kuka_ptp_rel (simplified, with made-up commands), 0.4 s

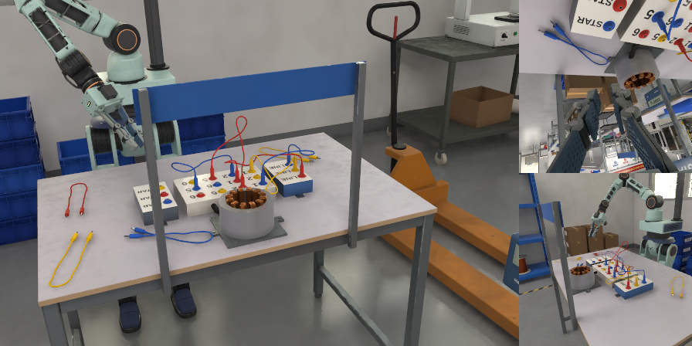R joints 75 54 64 121 -26 8 -44, 568 -56 1032, 59 42 -69, -57 82 1, 18. Torso joints 451. Base. Camera 1983 -203 1546, -86 31 -41, 35 94 -3

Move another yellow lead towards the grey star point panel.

PTP_REL {A1 -9.89, A2 -5.36, A3 -11.99, A4 -7.87, A5 6.73, A6 -6.23, A7 9.12}
